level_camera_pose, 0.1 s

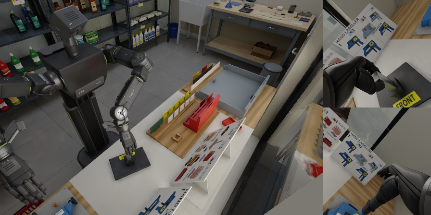R -359 535 222, 0 100 0, 78 0 -62, 81, tips 13 -10 103, 18 89 104, 3 90 105, -11 90 102, -24 88 86. L -159 799 498, -1 100 0, -46 -1 89, 19, tips 13 -23 104, 18 -55 106, 4 -56 105, -10 -49 102, -24 -51 92. Base. Camera 937, 1 70 71, 100 -2 0
R410634306500600500578500438081t500500500i500500500m500500500r500500500l500500500 L460700374499600500454499589019t500500500i500500500m500500500r500500500l500500500 B500500500

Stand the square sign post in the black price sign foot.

L460701375499600500454499589004t502483495i499512496m500505498
